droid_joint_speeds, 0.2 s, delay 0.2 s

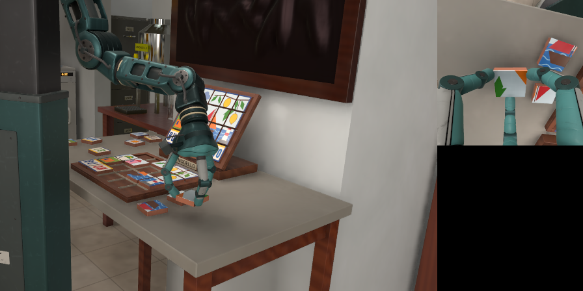R joints 106 18 67 -29 -56 -130, -88 -426 857, 0 -1 -100, 82 57 0, 54, tips 0 -37 152, 32 19 152, -28 16 152. Torso joints 822. Base. Camera -957 -653 1195, 95 19 -24, 21 -97 6

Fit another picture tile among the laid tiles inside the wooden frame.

[-0.45, -0.53, 0.69, -0.20, -0.38, 0.53, 0.73, 0.000, 0.000, 0.000, 0.000, 0.000, 0.000, 0.000, 0.000, 0.000, 0.000, 0.000, 0.000, 0.00]
